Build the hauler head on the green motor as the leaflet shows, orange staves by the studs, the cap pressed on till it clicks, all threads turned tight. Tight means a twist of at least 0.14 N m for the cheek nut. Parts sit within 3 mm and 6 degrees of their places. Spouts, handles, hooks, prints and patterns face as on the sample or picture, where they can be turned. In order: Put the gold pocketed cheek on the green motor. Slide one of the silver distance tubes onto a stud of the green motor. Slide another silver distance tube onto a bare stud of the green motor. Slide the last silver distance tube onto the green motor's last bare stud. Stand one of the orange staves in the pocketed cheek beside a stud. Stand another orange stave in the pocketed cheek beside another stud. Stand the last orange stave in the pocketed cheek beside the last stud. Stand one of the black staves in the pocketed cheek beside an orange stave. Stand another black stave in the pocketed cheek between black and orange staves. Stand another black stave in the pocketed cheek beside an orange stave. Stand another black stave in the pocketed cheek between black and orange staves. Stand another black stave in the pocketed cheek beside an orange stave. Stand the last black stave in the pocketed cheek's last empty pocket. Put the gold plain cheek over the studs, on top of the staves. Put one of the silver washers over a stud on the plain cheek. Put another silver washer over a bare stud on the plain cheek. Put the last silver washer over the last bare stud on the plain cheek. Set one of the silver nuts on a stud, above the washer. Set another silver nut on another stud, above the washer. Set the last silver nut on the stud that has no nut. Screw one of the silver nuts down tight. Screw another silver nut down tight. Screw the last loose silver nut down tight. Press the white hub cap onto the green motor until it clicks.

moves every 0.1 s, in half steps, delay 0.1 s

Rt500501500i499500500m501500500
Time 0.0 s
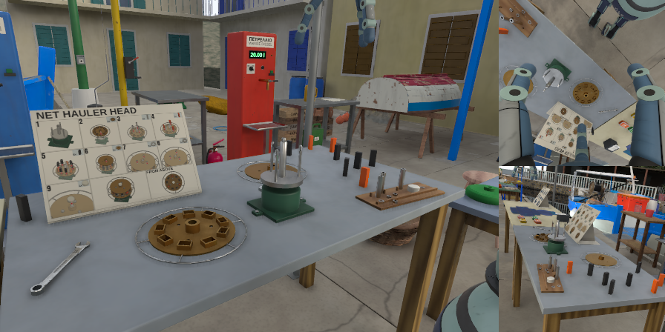C518 R543484411500600501430500429142t500418647i571541647m429541647e588425337

R500498500t500512500i490494500m510494500
R500496500
R496494502t500510499i491495499m509495499
R494492500t500507499i491495499m509495499
R484502503500498500500t500506500i490495500m510495500
R469516504500496500500t500506500i490494500m510494500
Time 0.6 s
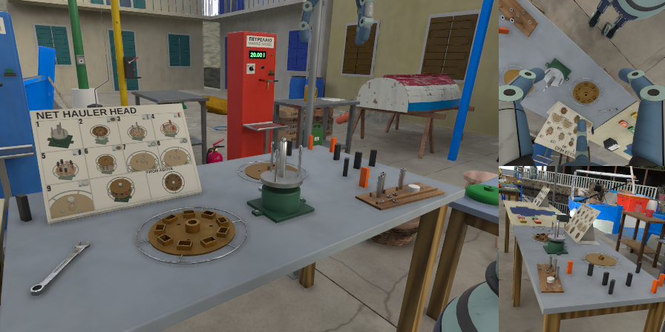C518 R543483411500600501430500429119t500432646i558534647m442534647e587425337

R452538509500496500500t500506500i489494500m511494500
R434562513500494500500t500507500i490494500m510494500
R425576512500492500500t500508500i490494500m510494500
R425580512500492500500t500508500i490494500m510494500
R427580511501492502500t500509500i490494500m510494500
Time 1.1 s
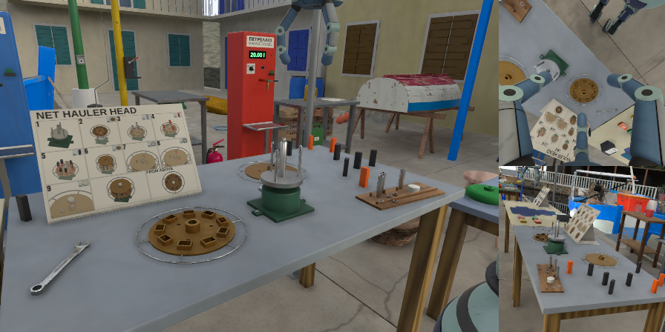C518 R528495414500600500433501425088t500443647i543525647m457525647e581427346

R427580511501492502500t500509500i490494500m510494500
R427580513501494502500t500511500i491495500m509495500
R426582514501494502500t500512500i496497500m504497500
R425582512501492502500t500512500i497498500m503498500
R425580512501492502500t500502500i495497499m505497499
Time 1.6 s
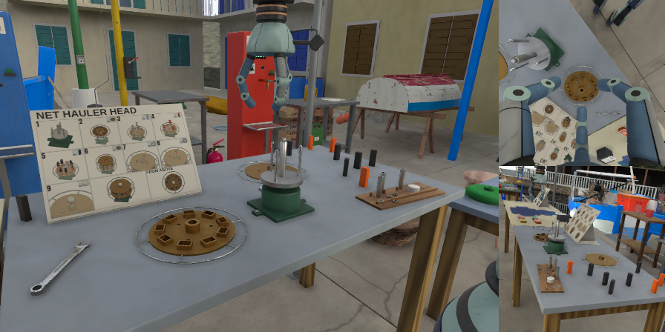C518 R508517417501600500439501421058t500458647i530517647m470517647e567432359

R426580514501492502500t500510497i484491494m516491494
R428580515501492502500t500504499i495497499m505497499
R427582513501492502500t500514496i487493495m513493495
R426582514501494502500t500499502i509505503m491505503
R430584514501494502500
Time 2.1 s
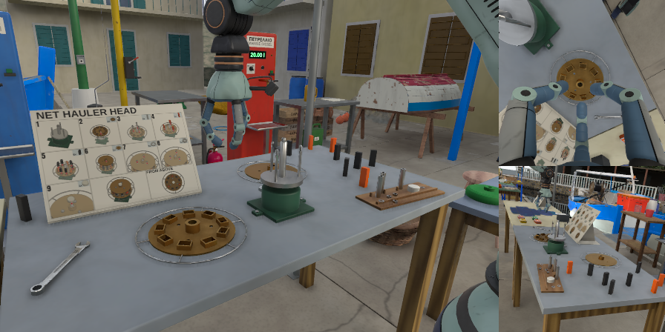C518 R487540420500600500445500416034t500470645i519511644m481511644e549445371

R436590512500492500500
R444592511501492502500
R452598509501492502500
R466590506501494502500
R478578505501494502500
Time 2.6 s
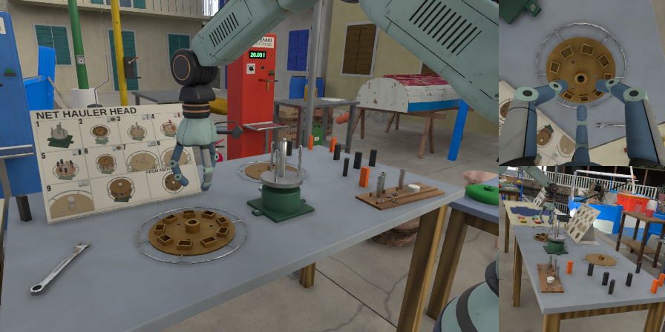C518 R470564423501600500451500413049t500467647i528516646m472516646e533463379

R490556502
R496536502
R500518500
R500508500500498500500
hold
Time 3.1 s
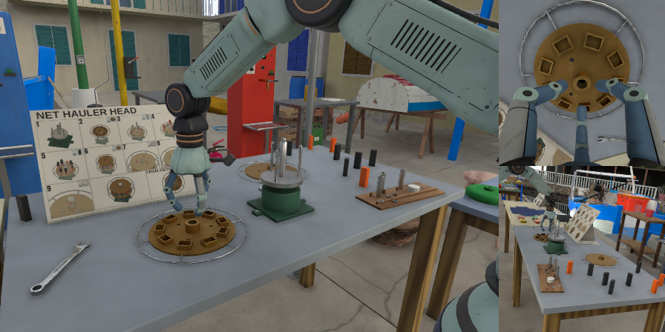C518 R467578423500600500453500412049t500467647i528516646m472516646e528472382

hold
hold
R500516500
R498534501
R496542502
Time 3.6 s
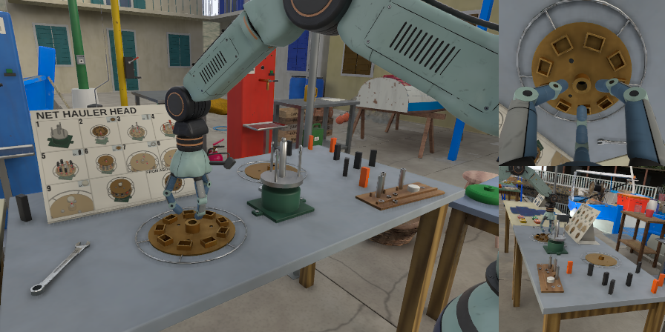C518 R467581423500600500454500411049t500467647i528516646m472516646e528473382

R497540499
R499534498
R500524500
R500512500
hold
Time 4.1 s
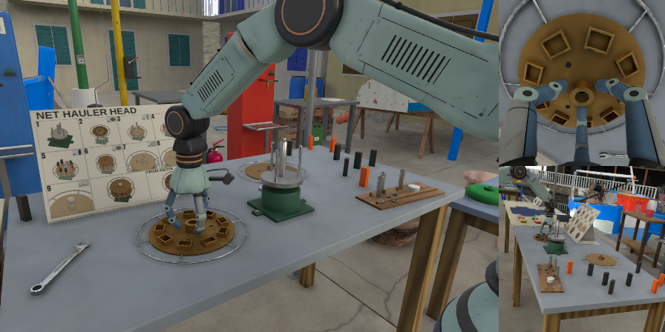C518 R466590423500600500454500411049t500467647i528516646m472516646e525479383

hold
Rt500506500i496498500m504498500
hold
Rt500506500i496498500m504498500
Rt500506500i496498500m504498500
Rt500506500i496498500m504498500
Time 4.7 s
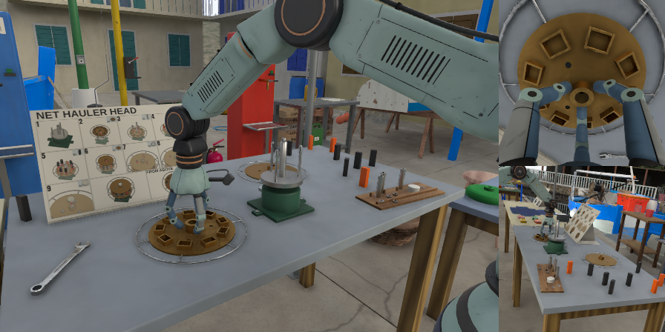C518 R466590423500600500454500411039t500474647i524514646m476514646e525479384

Rt500506500i496498500m504498500
Rt500500499i496498500m504498500
Ri496498500m504498500
Rt500503499i499499500m501500500
Rt500515495i488493494m512493494
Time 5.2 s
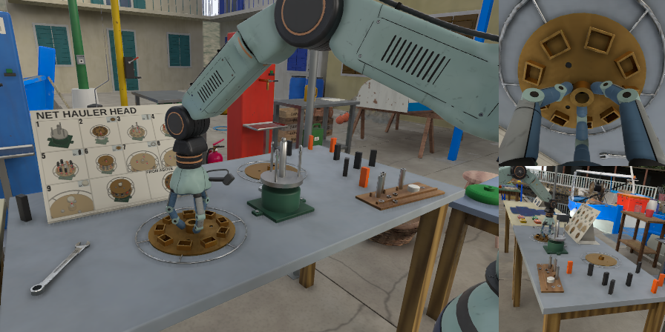C518 R466590423500600500454500411032t500475647i521512647m480512647e525479384

Rt500524490i476486486m523487486
Rt500529484i468482478m531482478
Ri469482478
Rt500527485
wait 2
R499486498
R499470498
R500444500
R501422502
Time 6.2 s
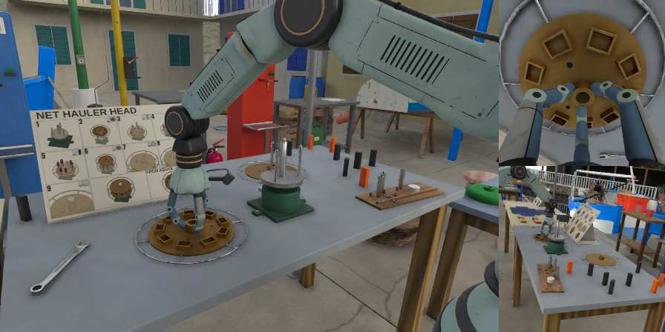C518 R466589423501600500454500411027t500479646i519512646m481510646e525478383

R503410503501514502500
R505416502500528500500
R505428502500534500500
R506434504500534500500
R509434505500534500500
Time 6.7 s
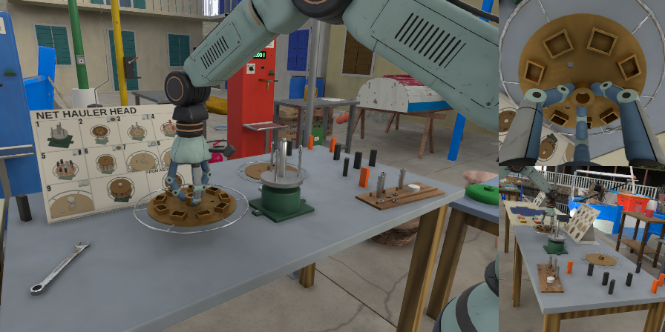C518 R467571424500600500440500420027t500479646i519512646m481510646e530468380

R509434507500536500500
R511436506500536500500
R513438505500534500500
R516438508500532500500
R518438512500534500500
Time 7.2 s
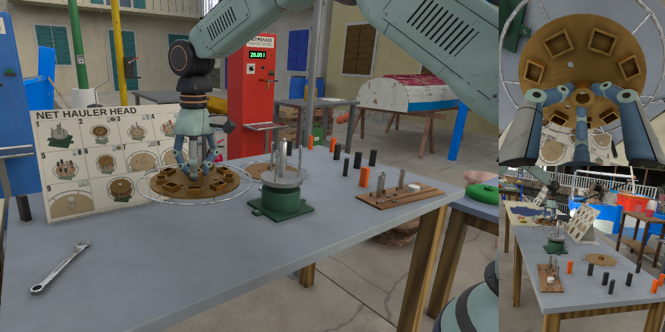C518 R469556426500600500417500445027t500479646i519512646m481510646e535461379

R520440511500534500500
R520444511500532500500
R523444514500534500500
R529446516500534500500
R529452516500528500500
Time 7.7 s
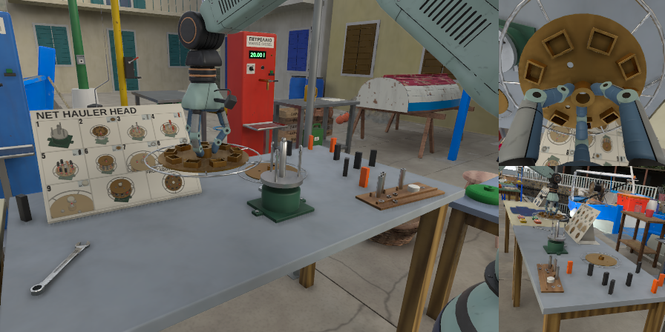C518 R475542429500600500403500474027t500479646i519512646m481511646e540456378

R522462512500522500500
R514470507500516500500
R510476502500510500500
R507484501500506500500
hold
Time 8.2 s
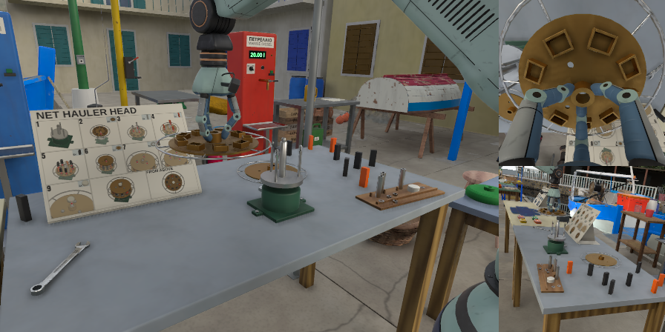C518 R480535433500600500400500494027t500479646i519512646m481510646e544453378

hold
hold
hold
hold
hold
hold
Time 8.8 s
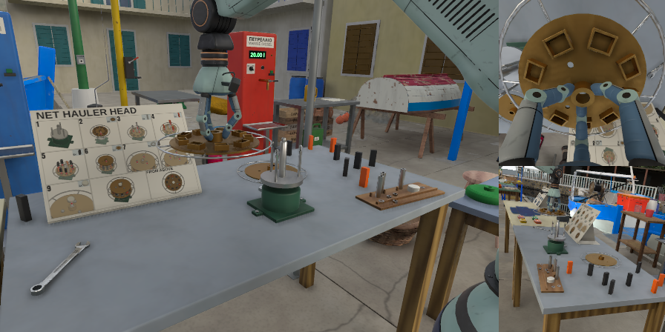C518 R480535433500600500400500495027t500479646i519512646m481510646e544453378

hold
R503488497
hold
hold
hold
R502476499500496500500
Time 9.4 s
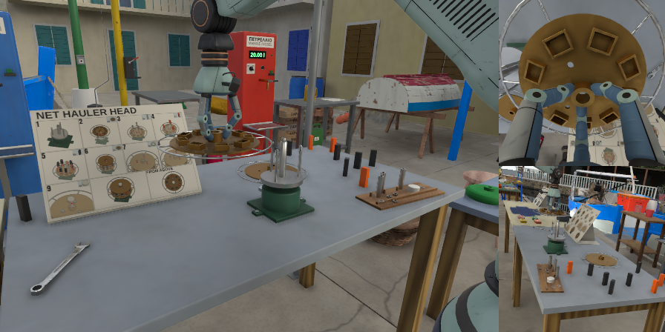C518 R480535433500600500400500495027t500479646i519512646m481510646e544453378

R504464500500492500500
R508458503500490500500
R514458507500490500500
R526458515500486500500
R542462523500482500500
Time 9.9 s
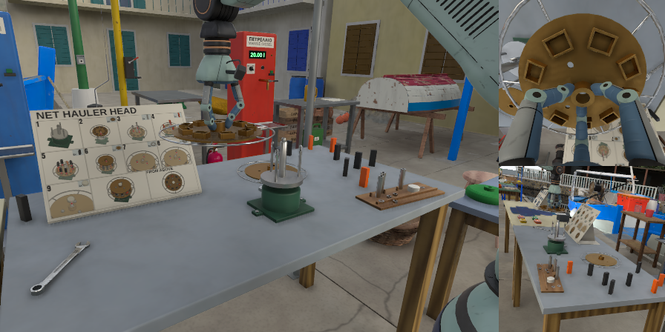C518 R482529434500600500401500486027t500479646i519512646m481510646e545451377

R566474537500474500500
R584488549498468501500
R591500557498466501500
R593508556500464500500
R595510556500462500500
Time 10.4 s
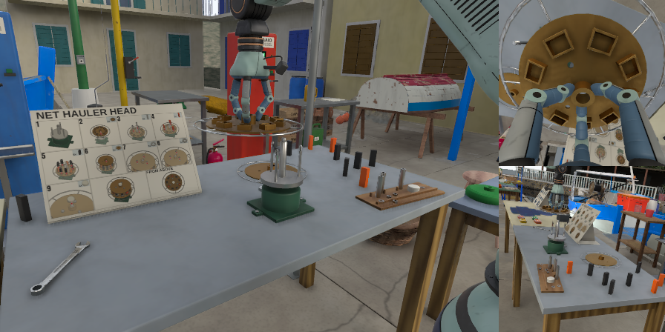C518 R502528447500600499409500460027t500479646i519513646m481510646e554448380

R590510553500464500500
R578516547500470500500
R560518535502474499500
R536510519501484497500
R513502505499492498500
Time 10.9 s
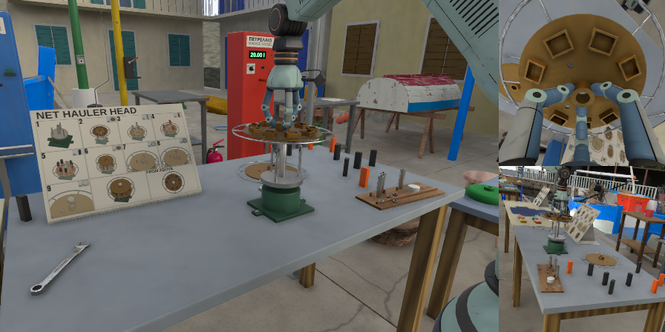C518 R523535460501600499424500435027t500479646i519512646m481510646e561449387

R502496499
hold
R502490499
hold
hold
hold
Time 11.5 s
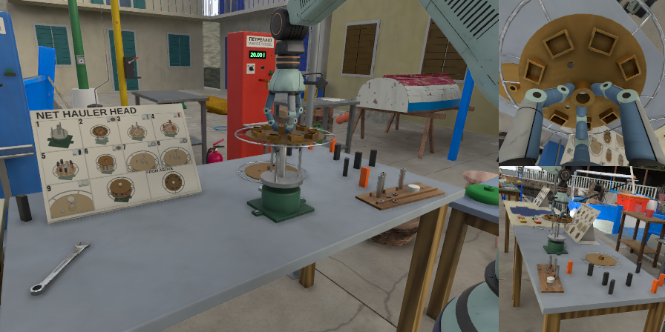C518 R524536461501600498425500433027t500479646i519513646m481510646e561450388

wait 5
R499488498
hold
R501488497
hold
hold
hold
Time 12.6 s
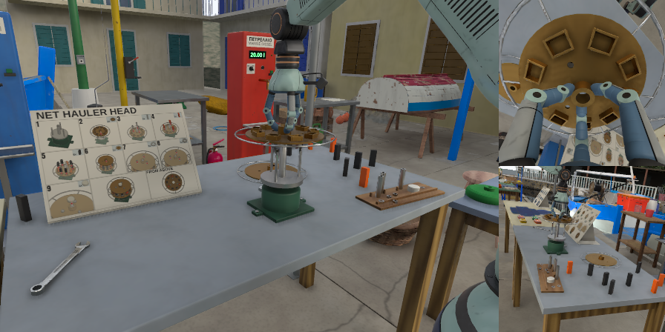C518 R523536460501600498425500433027t500479646i519513646m481510646e561450388

R499492498
R499496498
R502498499
R502496499501498502500
R502496499
R501496497
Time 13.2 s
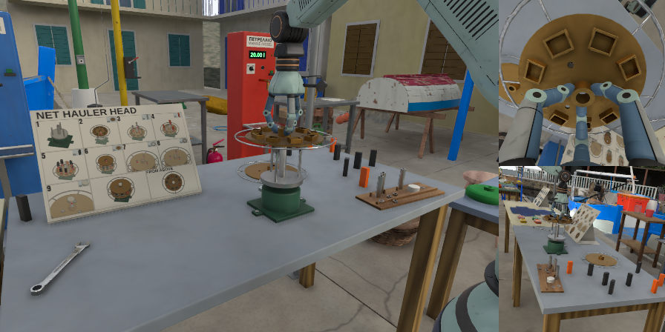C518 R523538461501600499426500433027t500479646i519513646m481510646e561450388

R501498497
R501498497
R502498499
R502498499
R501500497
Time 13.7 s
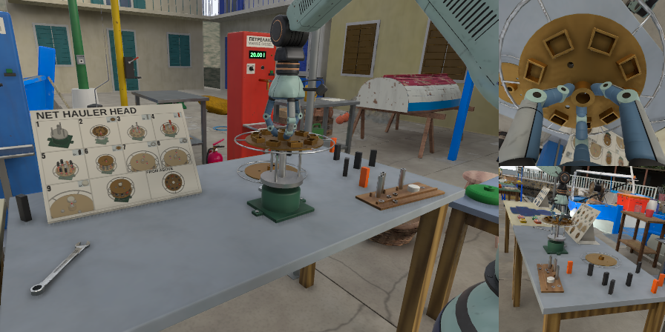C518 R523540461501600499426500433027t500479646i519513646m481510646e561450389

R501500497
R501500497
R501500497
R501500497
R501498497
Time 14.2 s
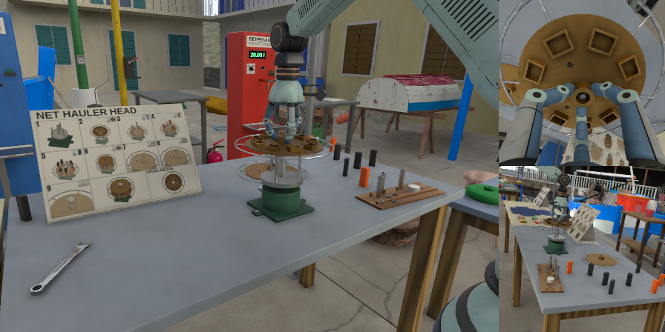C518 R523543461500600499426500433027t500479646i519513646m481510646e561451389

R502494499
hold
hold
hold
R501502497
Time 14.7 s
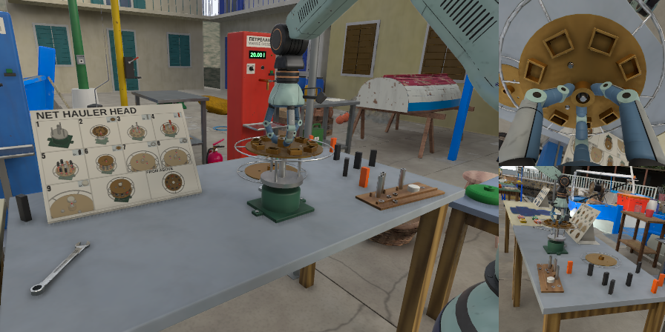C518 R523545461501600499426500433027t500479646i519513646m481510646e561451390

R501518497
R501530497
R501538497
R501542497
R501542497
